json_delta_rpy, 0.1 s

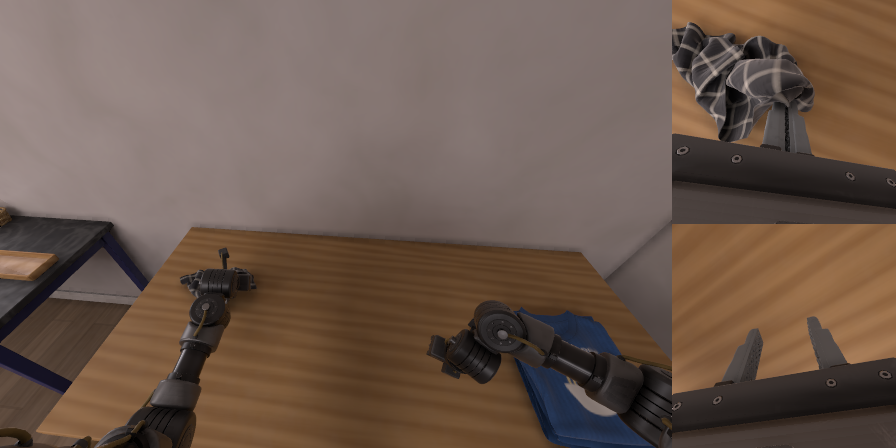R 452 -238 931, 38 -5 -93, -31 -95 -8, 51. L 608 394 939, 58 21 -79, 19 -97 -13, 2. Base. Head 7 41. Camera 133 10 1648, 75 9 -66, 12 -99 0

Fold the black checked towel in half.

{"left": {"grip": 0.00}}
